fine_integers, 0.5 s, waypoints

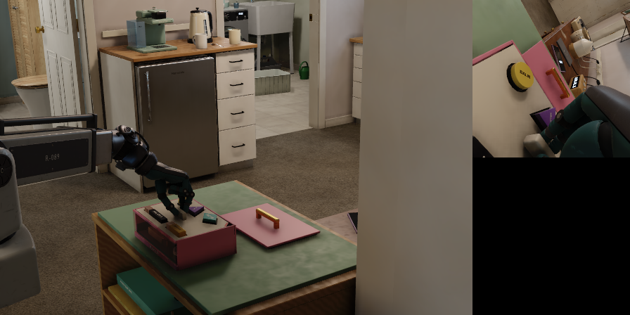R 629 158 911, -2 -37 -93, 98 -18 5, 8, tips 16 37 122, 24 59 122, 6 59 122, -8 28 65, -17 31 56. Base. Camera -325 -1131 1554, 64 71 -30, 74 -67 -3
62916,15794,91078,21898,18019,-3733,763,1568,3652,12159,2399,5900,12209,647,5930,12239,-825,2830,6476,-1663,3139,5597,0,0,0

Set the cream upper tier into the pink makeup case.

62909,15727,88647,21803,18149,-3945,651,1568,3549,12161,2397,6013,12212,635,6033,12241,-838,2835,6322,-1620,3141,5668,-26,-13,3
